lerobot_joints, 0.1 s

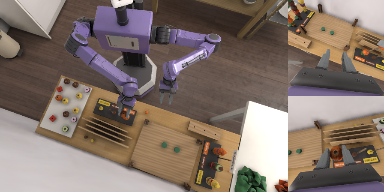R joints 134 -7 58 83 -60 -79 -62, 572 67 209, 65 -15 -74, -21 -98 0, 38. L joints 152 85 53 135 52 92 23, 473 301 249, 67 0 -74, 0 -100 0, 39. Torso joints 700. Base. Camera 701 207 1303, -23 -3 -97, -12 99 0
{"right_j1.pos": 134.1, "right_j2.pos": -6.8, "right_j3.pos": 57.8, "right_j4.pos": 82.5, "right_j5.pos": -60.4, "right_j6.pos": -78.6, "right_j7.pos": -62.0, "right_grip.pos": 41, "left_j1.pos": 152.2, "left_j2.pos": 85.0, "left_j3.pos": 53.2, "left_j4.pos": 134.7, "left_j5.pos": 51.9, "left_j6.pos": 91.8, "left_j7.pos": 23.2, "left_grip.pos": 41, "t1.pos": 699.7, "forward.pos": 0.0, "left.pos": 0.0, "turn_left.pos": 0.0}

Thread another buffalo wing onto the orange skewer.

{"right_j1.pos": 131.4, "right_j2.pos": -8.7, "right_j3.pos": 54.6, "right_j4.pos": 84.3, "right_j5.pos": -64.8, "right_j6.pos": -74.4, "right_j7.pos": -58.6, "right_grip.pos": 36, "left_j1.pos": 152.1, "left_j2.pos": 84.8, "left_j3.pos": 53.2, "left_j4.pos": 134.5, "left_j5.pos": 52.0, "left_j6.pos": 91.6, "left_j7.pos": 23.3, "left_grip.pos": 41, "t1.pos": 699.5, "forward.pos": 0.0, "left.pos": 0.0, "turn_left.pos": 0.0}
